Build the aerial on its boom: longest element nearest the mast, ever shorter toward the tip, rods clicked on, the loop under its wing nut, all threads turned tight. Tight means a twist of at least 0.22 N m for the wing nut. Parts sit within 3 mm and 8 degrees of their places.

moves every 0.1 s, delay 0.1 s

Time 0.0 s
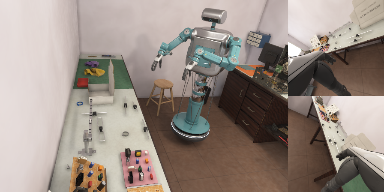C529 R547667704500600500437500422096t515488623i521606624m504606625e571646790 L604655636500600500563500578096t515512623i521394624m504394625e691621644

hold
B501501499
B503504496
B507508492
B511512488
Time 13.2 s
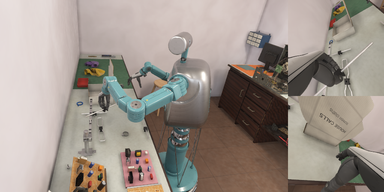C529 R497698665500600500404500527096t515488623i521606624m504606625e584680677 L451679528513598486566480427019t515469624i521435625m504435625e504638462

L484493447500517501500
L485495447500517501500
L486496447500517500500
L486498447500517500500
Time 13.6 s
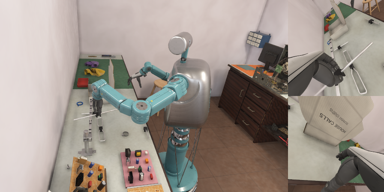C529 R497698665500600500404500527096t515488623i521606624m504606625e584680677 L444677505509598484546482413019t515469624i521435625m504435625e509635456

L487502449501517501500
L489506455501515501500
L493510465500513501500
L495512478500509501500
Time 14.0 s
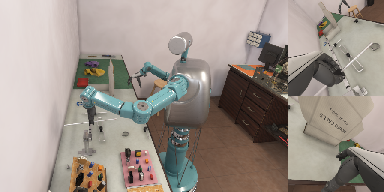C529 R497698665500600500404500527096t515488623i521606624m504606625e584680677 L439679486504599484526484405019t515469624i521435625m504435625e509636456

L498511488500506500500
L499508495
L500504499499501500500
L500502500
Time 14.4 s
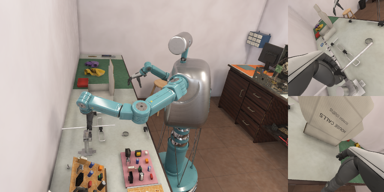C529 R497698665500600500404500527096t515488623i521606624m504606625e584680677 L438682483504599484521484404019t515469624i521435625m504435625e508637457

hold
hold
hold
L500503501503502501500
L501506502506503501500
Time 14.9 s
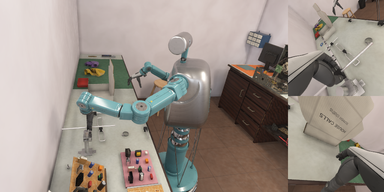C529 R497698665500600500404500528096t515488623i521606624m504606625e584680677 L438683483503599485520485403019t515469624i521435625m504435625e508637457

L501509501506502501500
L501509501504502501500t500483494m500507497
L501508501
L500507501
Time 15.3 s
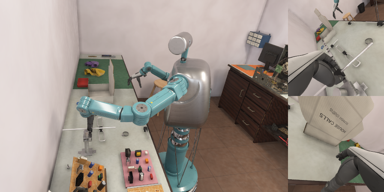C529 R497698665500600500404500527096t515488623i521606624m504606625e584680677 L439687484501600491517491402019t514469624i520435625m504435625e509639457

L500504500
Le500497499
hold
hold
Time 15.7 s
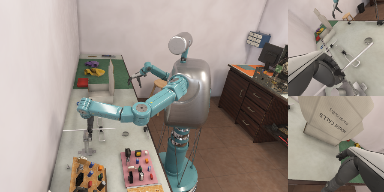C529 R497698665500600500404500527096t515488623i521606624m504606625e584680677 L439688484501600491517491402019t514469624i520435625m504435625e509638457

hold
Lt500491498i500506499m500503499
Lt500501500i500501500m500501500
Li500499500m500499500
Lt500501500i500498500m500498500
Lt500501500i500498500m500497500
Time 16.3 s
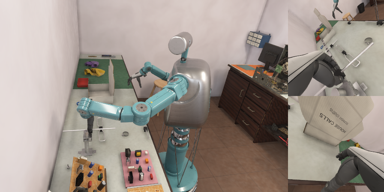C529 R497698665500600500404500528096t515488623i521606624m504606625e584680677 L439688484501600491517491402023t514472624i521434625m504434625e509638457

Lt500502500i500498500
Lm500499500
Lt500502500
L500497500501500500500t501502500
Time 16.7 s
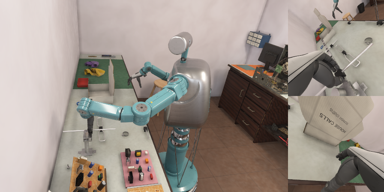C529 R497698665500600500404500528096t515488623i521606624m504606625e584680677 L439688484501600491517491402027t514473624i521432625m504431625e509638457

L500491500503500500500t501502500
L499489499505500501500i500499500
L499493499506500501500m501499500
L500497499505500501500
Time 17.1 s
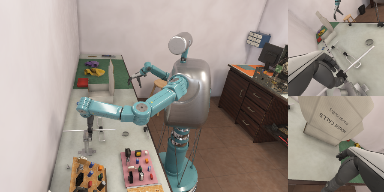C529 R497698665500600500404500527096t515488623i521606624m504606625e584680677 L439684484501600496517496402029t515475624i521431625m504431625e509638456

L500499500503500501500
hold
hold
hold
